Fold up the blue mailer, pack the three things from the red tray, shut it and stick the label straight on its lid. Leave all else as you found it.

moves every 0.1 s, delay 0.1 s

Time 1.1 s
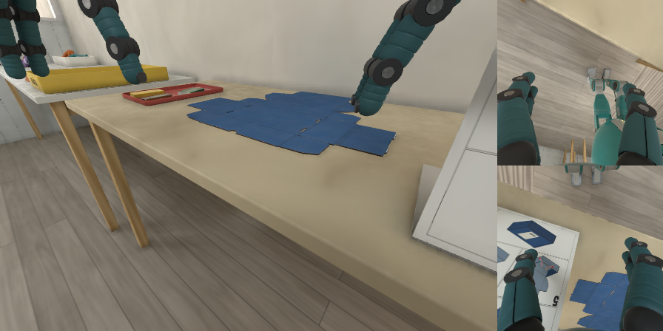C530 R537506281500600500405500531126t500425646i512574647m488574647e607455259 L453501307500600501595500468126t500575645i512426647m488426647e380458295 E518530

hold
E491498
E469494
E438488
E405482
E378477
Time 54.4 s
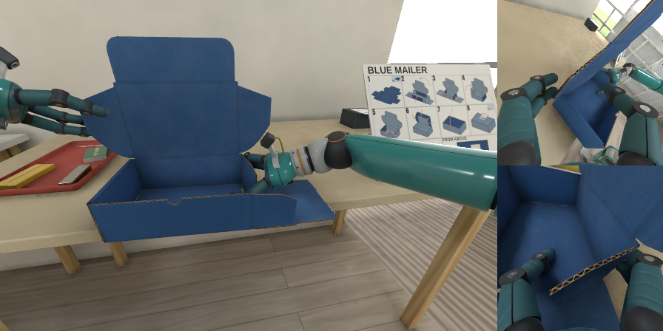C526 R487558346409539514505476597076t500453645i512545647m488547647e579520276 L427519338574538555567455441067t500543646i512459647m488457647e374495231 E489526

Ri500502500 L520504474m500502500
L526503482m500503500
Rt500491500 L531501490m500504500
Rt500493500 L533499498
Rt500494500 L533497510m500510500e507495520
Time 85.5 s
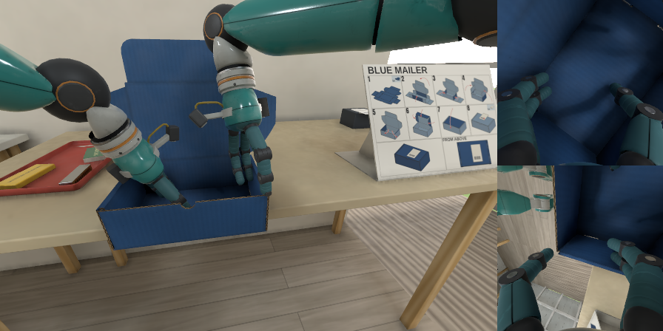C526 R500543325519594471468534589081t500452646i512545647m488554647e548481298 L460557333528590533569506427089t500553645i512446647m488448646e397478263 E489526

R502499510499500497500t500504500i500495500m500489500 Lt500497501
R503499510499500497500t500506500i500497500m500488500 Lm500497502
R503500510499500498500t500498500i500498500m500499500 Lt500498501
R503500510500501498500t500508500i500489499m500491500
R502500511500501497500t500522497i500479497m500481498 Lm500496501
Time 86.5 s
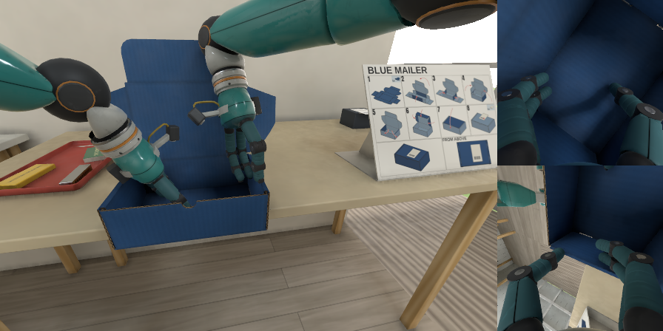C526 R499543330524591465463542583057t500462645i512536646m488536647e532479294 L460557334528590533569506428089t500553645i512446647m488447647e397478264 E489526

R505511507504502499500 Lt500500501m500495501
R505515505505502500500m500506500 Lt500501501m500495501
R505517504504502500500m500507500
R505516503m500508500
R505516503 Lt500502500
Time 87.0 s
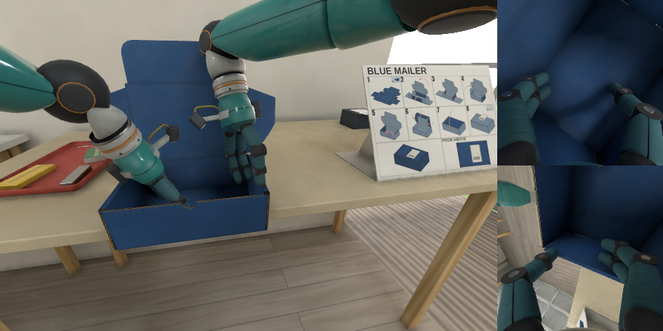C526 R499545331522592468463538585063t500458644i512539646m488537646e534480295 L460557334528590533568506427089t500553646i512446647m488447647e397478264 E489526

Rt500502501m500508501
Lm500494500
R505513504t500500502i500502500m500508501 Lt500503500
R502507503503499500500m500508501 L494520496
R500499503503498500500i500502500 L495520496t500504500
R497492502503497501500t500499502 L497520496
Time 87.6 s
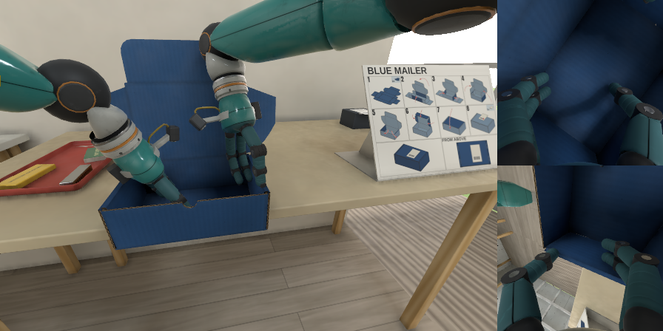C526 R499545331524592467463540584066t500459645i512540646m488544647e534480295 L460557334528590533568505427089t500553646i512446647m488447646e397478264 E489526

R494486502503497501500t500498501m500502500 L498520496
R494489501t500499500m500498500 Lt500505500m500494501
R497497501m500495500
R500501502t500500499m500494500 Lt500506500
Lt500507500
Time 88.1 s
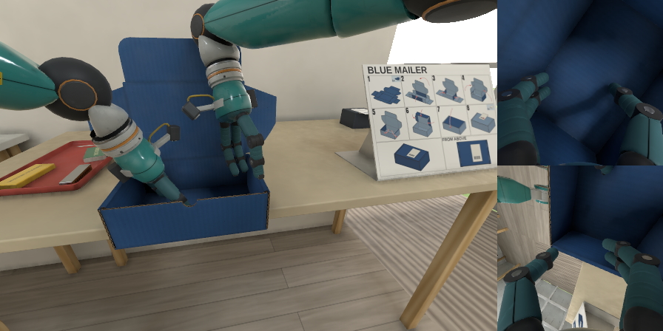C526 R497540331524593471460537584068t500458646i512541646m488544647e536478296 L460557333527591532568505427089t500552646i512446647m488446646e397478264 E489526

Rt500503499i500497500
R502496499502503504500t500505499i500495500m500495499
R507488495505508508500t500505500e549497511 Lt500508499
R511484494507511510500m500495500
R510484497502516509500t500504500i500497500m500497500 Lt500508499
